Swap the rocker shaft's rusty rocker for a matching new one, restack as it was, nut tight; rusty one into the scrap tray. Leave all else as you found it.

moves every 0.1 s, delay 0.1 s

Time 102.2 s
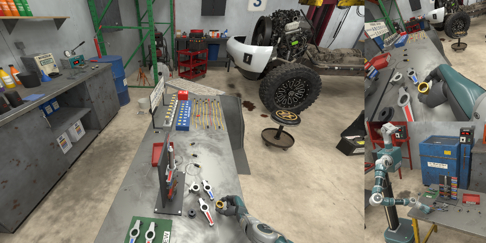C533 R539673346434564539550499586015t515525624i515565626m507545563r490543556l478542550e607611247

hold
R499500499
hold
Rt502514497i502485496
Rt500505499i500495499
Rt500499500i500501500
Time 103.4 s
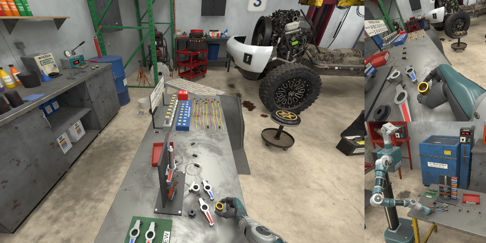C533 R539674346434564539551499586023t516520625i515572626m507544564r490543556l478541551e606611247

Rt500499500i500502499m500499507r500499504l500499503
Rt500501500m499500506r500499507l500500506
Rr500499505l501499504
R499498499r500499503l501500504
R499491499m500500501r500500502
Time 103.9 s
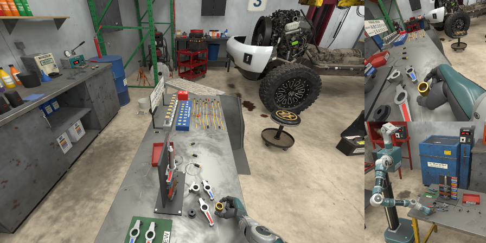C533 R539674346434564539551499586027t515518625i515576625m506543573r490540565l479539558e607611247

R498482500r500500501l500500501
R494469501500502500500e510482508
R487459502500504500500
R477456504500506500500
R468459505500509500500
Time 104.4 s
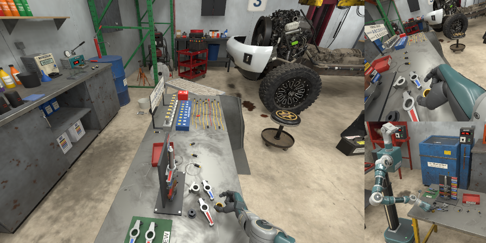C533 R536660347436564542554499584026t515518625i515576625m506543574r490540566l478539559e609606252

R463460506500510500500
R462461507500511500500e476517528
R463461507500511500500e470517532
R463460507500511500500e464518534
R463460507500511500500e458517536
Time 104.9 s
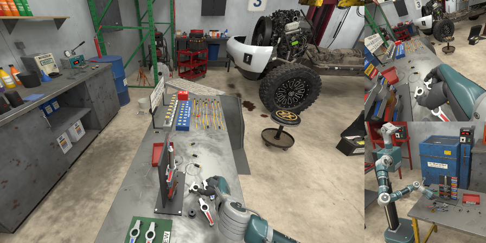C533 R517638351445565553569499572026t515518625i515576625m506543574r490540566l478539559e595615267

R462462507500511500500e453513538
R461469506500509500500e451510536
R461477505500507500500e453506531
R468487503
R477495502501502500500
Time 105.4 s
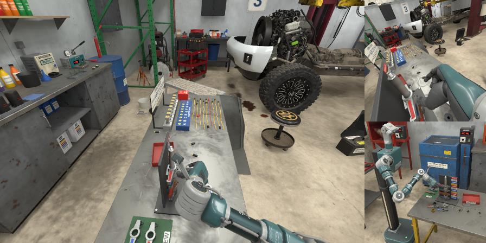C533 R498622355454565561580500560026t515518625i515576625m506543574r490540566l478539559e571620284

R489499500
hold
hold
R499500499
hold
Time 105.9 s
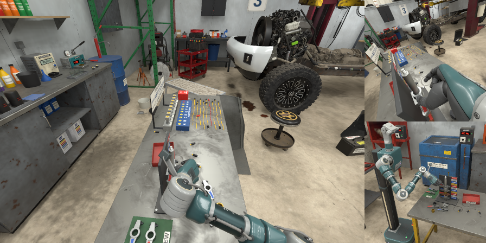C533 R494621356455564562580499560026t515518625i515576625m506543574r490540566l478539559e568620285

hold
hold
R495506503
R490513507499500500500
R489518508
R491519507e495502499
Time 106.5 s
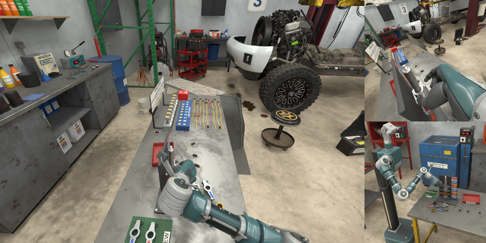C533 R491627359455565561580500560026t515518625i515576625m506543574r490540566l478539559e565622285

R497517506e500501498
R501514506e502501498
R501510507
R499505508t499501500
R498500505
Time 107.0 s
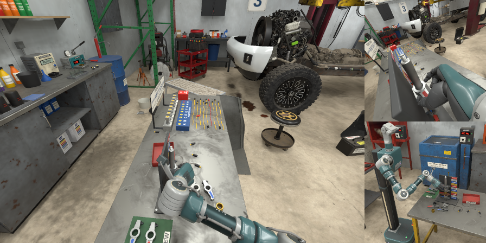C533 R491633362455565561580500559027t515518625i515576625m506543574r490540566l478539559e565622284

hold
hold
hold
Rt500503500i500498500
Rt500506500i500496500
Rt500501500
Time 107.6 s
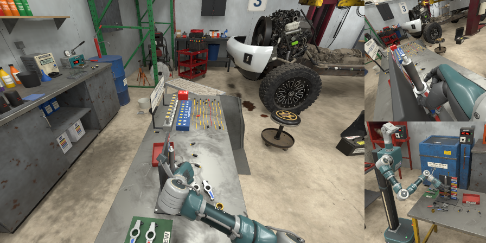C533 R491633363455565561580500560025t515519625i515575625m506543574r490540566l478539559e565622285

Ri500496500
Ri500496500
Ri499496500
Ri499496500
Ri500496500
Ri500495500
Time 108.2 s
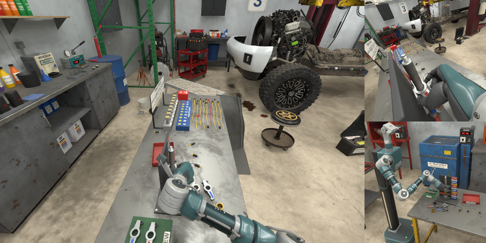C533 R491633363455565561580500560022t515518625i515567625m506543574r490540566l478539559e565622285

Ri500495500
R499500499t501509498i501494498
Rt502523495i503483494m500500497r500500497l500500498
Rt503534489i505472488l501500497
Rt503535488i505469486m500500497r500500497
Rm500500497r500500497l501501497
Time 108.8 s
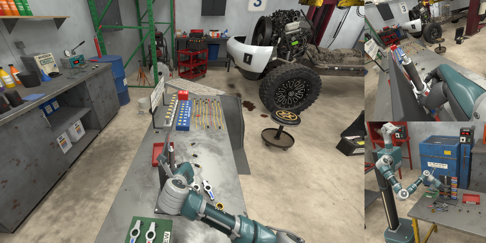C533 R491633363455565561580500560018t515522624i516565625m506543571r490540563l479539557e565622285

Ri505468486m500500497r500500497
Rm500500497r500500497l500500498
Rm500500497r500500497l500500498
hold
Rm500500497r500501497l500501498
R499498499500502500500
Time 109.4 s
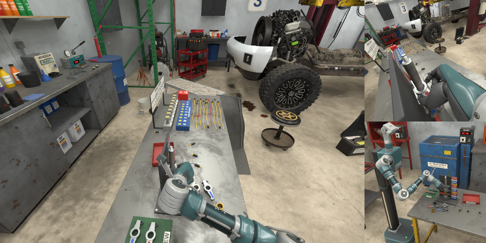C533 R491633363455565561580500560018t515522624i515565625m506543566r491540559l479540553e565622285

R499497499500504500500
R499495498500504500500t504534488m500501498r499501499l500501499
R499491498501504500500
R499480499
R499467499t506534488m500501499r500502499e497490512
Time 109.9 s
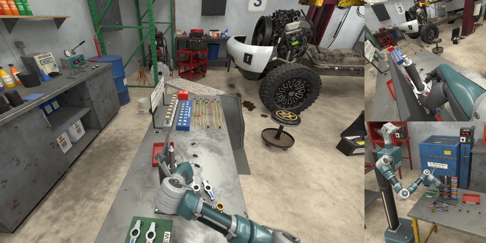C533 R491631362458565564584500555018t513522624i515565625m506544563r490542556l478541551e562622286

R500454499e496484518
R500445498e493481520
R500442498e491478522
R501444497e491477521
R508454492e498481515
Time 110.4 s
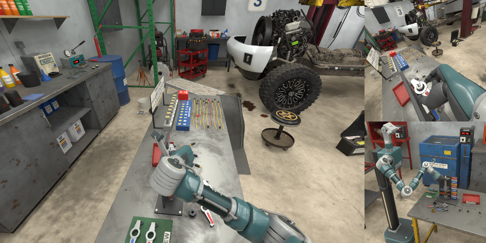C533 R491605362458564564584500555019t514522624i515565625m506545562r490543556l478542551e558612296

R516467486500500500500
R527488477
R534506471500499500500
R533524468500497500500e543516468
R525536469500496500500e543517461
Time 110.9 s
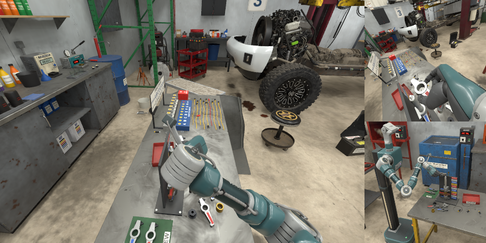C533 R504597352458564564583500555019t514522624i515565625m506545562r490543556l478542551e572614289

R516544472500495500500e538517457
R509548475500495499500e533514457
R507550476500495499500e531510458
R507551476500494500500e530505458
R507551476500494500500e529501459
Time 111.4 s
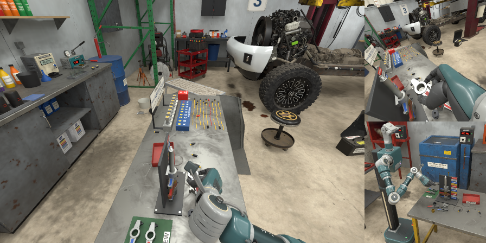C533 R511622338452565560578500563019t514522624i515565625m506545562r490543556l478542551e589620267

R508550476500494500500e525498462
R507550476499494500500e522496466
R507550477499494500500e519495469
R507549477500494500500e516494472
R507549477500495500500e512496475
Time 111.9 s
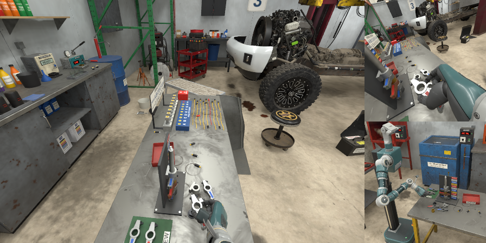C533 R515650326446565554570500571019t514522624i515565625m506545562r490543556l478542551e600619249

R506549482500496500500e505500481
R504547488500497500500e499504487
R501535494
R500522497
R499510499
